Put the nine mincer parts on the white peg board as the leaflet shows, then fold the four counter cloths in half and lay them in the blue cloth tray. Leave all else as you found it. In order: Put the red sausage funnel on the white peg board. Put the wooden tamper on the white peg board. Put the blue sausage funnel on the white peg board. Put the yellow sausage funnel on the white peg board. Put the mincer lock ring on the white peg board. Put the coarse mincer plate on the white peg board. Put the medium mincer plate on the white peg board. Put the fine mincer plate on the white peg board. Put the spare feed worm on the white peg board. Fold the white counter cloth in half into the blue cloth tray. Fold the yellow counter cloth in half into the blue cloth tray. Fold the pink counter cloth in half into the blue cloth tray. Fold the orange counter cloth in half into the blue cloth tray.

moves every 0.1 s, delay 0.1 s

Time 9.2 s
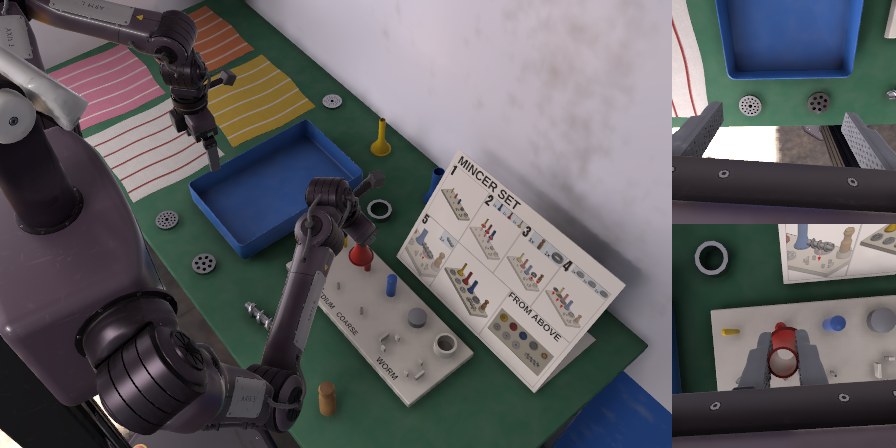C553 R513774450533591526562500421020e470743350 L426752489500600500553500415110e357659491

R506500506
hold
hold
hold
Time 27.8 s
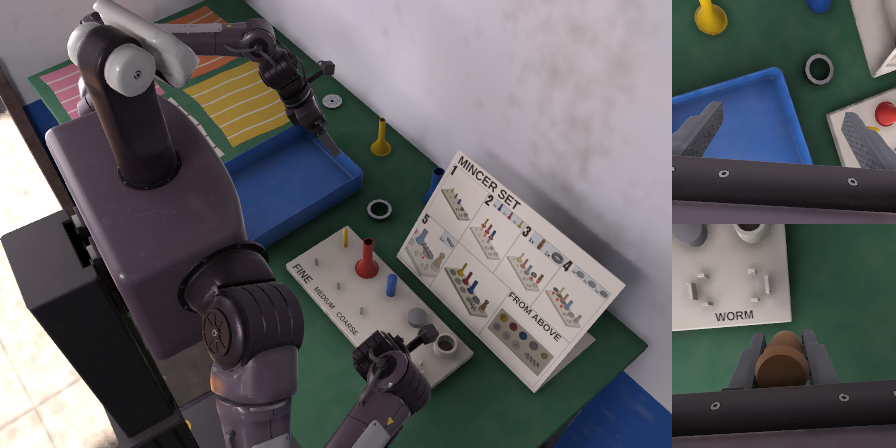C553 R528784373527594521562500421032e476727290 L496771514549587494521481404110e388696509

L537502489507510495500e528507505
L533500490507510495500e526505504
L529498491507509496500e523505502
L525498492507508497500e521503502
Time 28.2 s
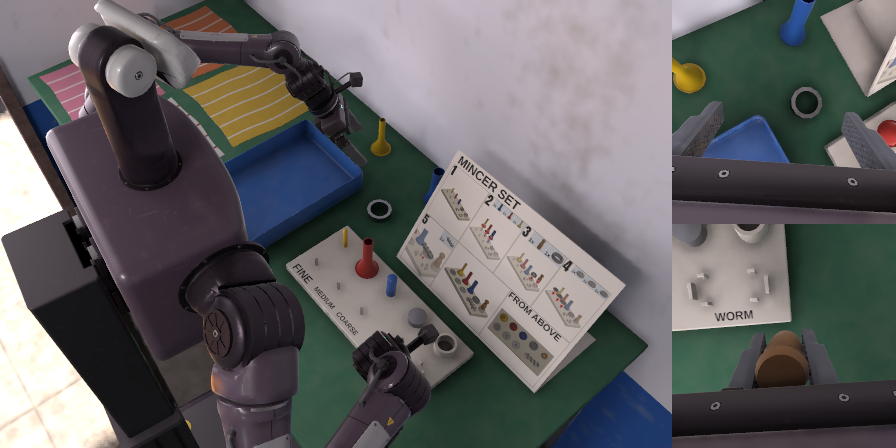C553 R528784373527594521562500421032e476727290 L512772510555584494504490401110e399700511

L520497493506506497500e518500502
L514498495505505498500e514500501
L509498497504503499500e510501500
L504499498e506501500
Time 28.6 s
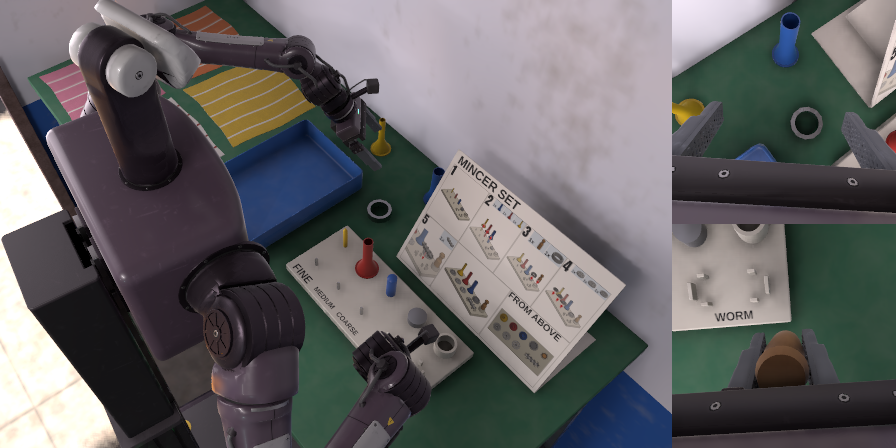C553 R528784373527594521562500421032e475727289 L521771508557582496495499400110e407700512

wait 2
L499499499
hold
L501500499500501500495
L506503499
